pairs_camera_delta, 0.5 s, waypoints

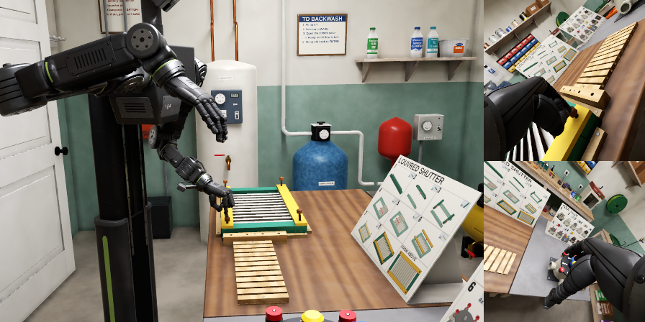R -83 -51 826, 2 98 21, 94 5 -32, 81, tips 13 -10 103, 18 89 104, 3 90 105, -11 90 102, -24 88 86. L -51 175 1369, 31 95 5, -83 25 49, 0, tips 18 -37 68, 15 -40 105, 5 -37 62, -8 -34 56, -19 -32 50. Base. Camera 539, -2 -98 -21

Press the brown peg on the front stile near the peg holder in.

R: position x=+0 y=+0 z=+0 rotation rx=+0.0 ry=+0.0 rz=+0.1 | L: position x=+1 y=+15 z=+5 rotation rx=+0.3 ry=-0.1 rz=+0.2 thumb thumb_x=+0 thumb_y=+0 thumb_z=+0 index index_x=+0 index_y=+1 index_z=+0 middle middle_x=+0 middle_y=+0 middle_z=+0 ring ring_x=+0 ring_y=+0 ring_z=+0 little little_x=+0 little_y=+0 little_z=+0 | base forward=+0 left=+0 turn_left=+0.0
